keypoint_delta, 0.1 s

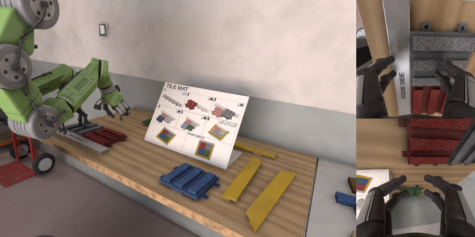R -249 322 1001, 17 85 50, -88 -10 47, 36, tips 19 -26 146, 18 25 146, -18 26 146, -18 -25 146. L -483 409 1033, 3 100 4, 56 -5 83, 88, tips 18 52 146, 18 -52 146, -18 -52 146, -18 52 147. Base. Camera 1227, 2 31 95, 100 -6 0

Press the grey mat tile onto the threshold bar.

R500500500504500498496499502i500500500m500500500r500500500 L500510499501500506496501499t500500500i500499500m500500500r500500500 B500500500
